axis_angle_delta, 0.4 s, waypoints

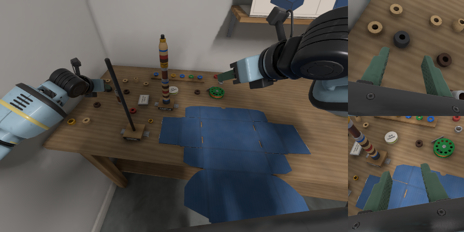R 535 -202 1041, 73 21 -65, 29 -96 1, 44. L 757 278 870, 77 -5 -64, -6 -100 0, 50. Base. Head -6 49. Camera 209 -8 1255, 66 -7 -75, -10 -99 0

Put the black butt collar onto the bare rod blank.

right position: 0.0 0.0 0.0
left position: 2.6 0.9 -0.6; rotation: 0.00 0.04 1.00 1.0; gripper: 8.0
base: 0.0 0.0 0.0
head: 0.0 -0.1
